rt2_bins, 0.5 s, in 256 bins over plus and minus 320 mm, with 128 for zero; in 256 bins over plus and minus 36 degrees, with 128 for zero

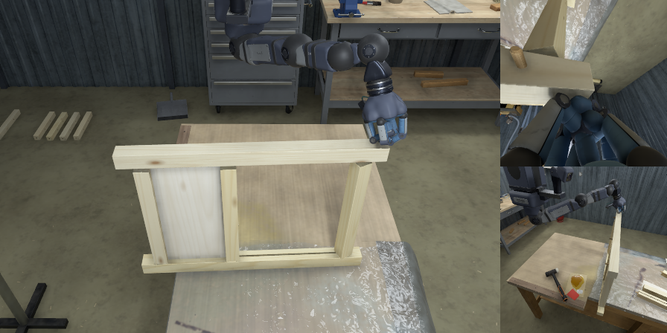R 554 406 450, 41 27 -87, 29 87 41, 0, tips 0 5 71, -12 4 67, 10 -19 106, 16 -2 90. Base. Camera 1403 132 1100, -76 -6 -64, -8 100 -1

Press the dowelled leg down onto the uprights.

0 128 128 119 128 128 128 241 128 123 132 129 129 129 128 127 128 128 128 128 128 128 128
